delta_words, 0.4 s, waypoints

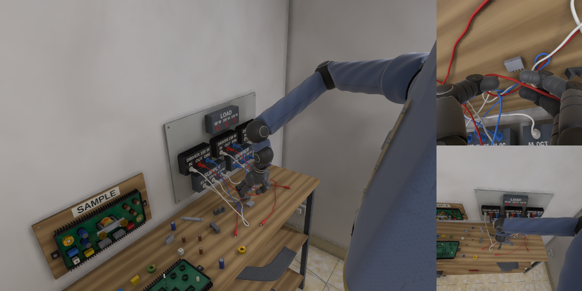R 116 691 996, -13 93 35, -94 0 -35, 31, tips 0 -27 159, 15 25 160, -15 27 160. Base. Camera 750, -2 40 92, 100 6 0

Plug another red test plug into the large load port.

R right 3 up 18 away 1 tipaway 6 ccw 2 tipleft 2 close 1t500499500i500500500m500500500
